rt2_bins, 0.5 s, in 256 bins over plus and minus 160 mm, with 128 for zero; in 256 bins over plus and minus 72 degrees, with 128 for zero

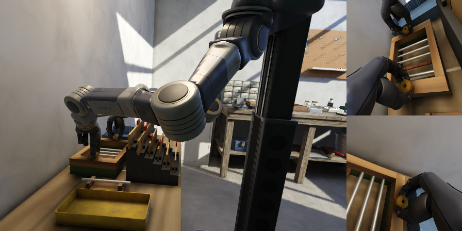R 536 -25 81, 0 0 -100, 96 -29 0, 22, tips 16 28 124, 24 65 126, 6 66 125, -10 40 61, -21 40 55. L 532 176 80, 0 1 -100, -39 92 1, 22, tips 15 -29 124, 24 -65 126, 6 -66 125, -10 -40 61, -21 -40 55. Base. Camera 209 765 369, 9 -97 -21, -99 -10 7

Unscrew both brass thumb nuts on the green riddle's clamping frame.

0 128 127 129 129 128 216 237 128 129 128 128 128 128 128 128 128 128 129 125 127 129 126 128 127 129 128 128 216 237 128 128 128 128 129 128 128 129 128 128 127 126 128 128 127 128 128 128
